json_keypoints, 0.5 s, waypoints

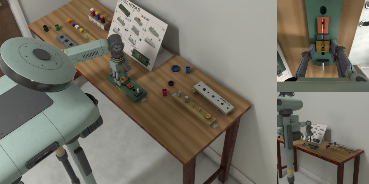R 578 219 44, 0 0 -100, -100 0 0, 47. Base. Camera -108 -880 1437, 37 53 -76, 75 -66 -9
{"arm": {"points": [578.6, 219.3, 164.2, 611.6, 219.0, 44.1, 544.7, 219.1, 44.4]}, "base": [0.0, 0.0, 0.000]}

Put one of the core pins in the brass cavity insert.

{"arm": {"points": [578.9, 212.8, 198.6, 613.8, 212.1, 79.1, 546.9, 212.2, 78.2]}}
